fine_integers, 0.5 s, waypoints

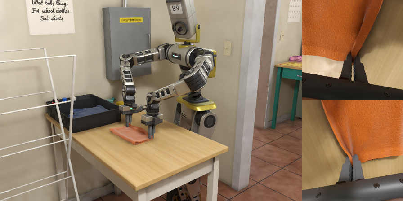R 425 0 18, 9 3 -100, 96 26 10, 4. L 367 213 18, 9 2 -100, -96 -25 -9, 6. Base. Camera 901 1529 631, -36 -89 -28, -92 38 -1
42483,30,1778,18717,24464,1211,362,36690,21335,1826,-24274,18756,-861,597,0,0,0

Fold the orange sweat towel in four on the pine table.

44742,418,5586,18636,24323,1315,309,39072,21969,5622,-24137,18487,-1144,400,4,2,0
